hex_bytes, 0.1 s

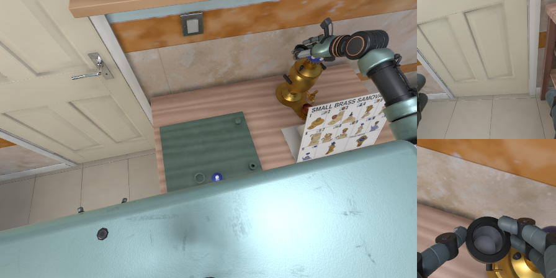R 353 496 598, -28 64 72, 85 -18 49, 38, tips 0 -29 145, 12 20 145, -12 32 147. L -409 763 52, -40 42 82, 91 30 29, 126, tips 0 75 145, 12 -74 147, -12 -74 147. Base. Camera 867, 0 91 41, 100 0 0

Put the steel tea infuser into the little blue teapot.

86792780577E7F585CD20800800800800800800800800800800800800800800800000800800800800800800800800800800800800
